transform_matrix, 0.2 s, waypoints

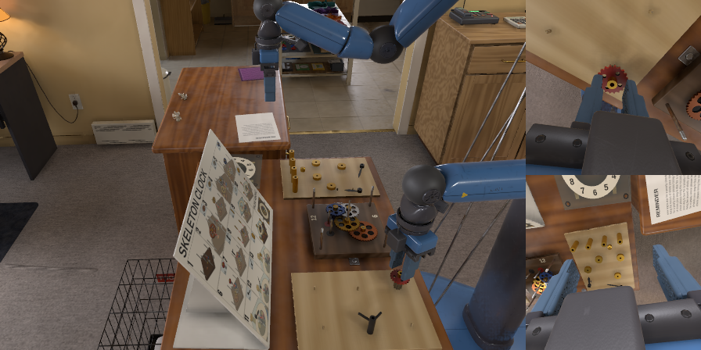R 614 -254 275, 0 0 -100, 0 -100 0, 94. L 348 238 70, 0 1 -100, 39 -92 0, 27. Base. Camera 644 834 752, 0 -81 -58, -100 2 -2
right matrix: 1.000 0.000 -0.001 0.614 0.000 -1.000 0.000 -0.254 -0.001 0.000 -1.000 0.275; gripper: 0.094
left matrix: 0.920 0.391 0.004 0.348 0.391 -0.920 0.006 0.238 0.005 -0.004 -1.000 0.070; gripper: 0.027
base: 0.000 0.000 0.000

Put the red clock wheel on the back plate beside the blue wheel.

right matrix: 1.000 0.000 0.000 0.614 0.000 -1.000 0.000 -0.254 0.000 0.000 -1.000 0.275
left matrix: 0.923 0.385 0.004 0.348 0.385 -0.923 0.005 0.239 0.006 -0.003 -1.000 0.061
